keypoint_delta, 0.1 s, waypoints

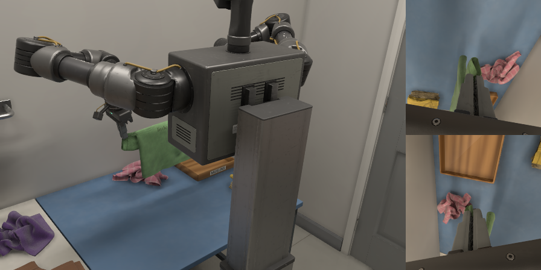R 37 612 1591, -26 96 14, 83 30 -47, 3. L -267 612 1323, 12 97 21, -65 -9 76, 3. Base. Camera 1755, 2 41 91, 100 -4 0

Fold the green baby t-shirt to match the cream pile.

R497500499506501500499499504 L497500500503501494497500501 B500500501
